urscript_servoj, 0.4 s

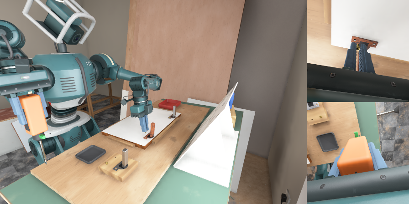R joints 110 76 -76 132 110 -107 60, 312 -289 255, 13 0 -99, -1 -100 0, 42. L joints 71 30 -74 111 68 -99 76, 431 80 78, 15 -1 -99, 0 100 -1, 8. Torso joints 358. Base. Camera 805 -474 430, -48 82 -32, 86 51 -1
servoj([1.9128, 1.3264, -1.3336, 2.3027, 1.9184, -1.8613, 1.0391]) # right
rq_move(158) # right
servoj([1.2425, 0.5165, -1.2904, 1.9292, 1.1920, -1.7257, 1.3246]) # left
rq_move(237) # left
set_torso([0.358])
set_base([0.000, 0.000, 0.0000])

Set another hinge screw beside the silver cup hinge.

servoj([1.9157, 1.3254, -1.3313, 2.3007, 1.9223, -1.8641, 1.0393]) # right
rq_move(180) # right
servoj([1.2752, 0.2098, -1.3414, 1.7532, 1.1641, -1.7474, 1.4571]) # left
rq_move(255) # left
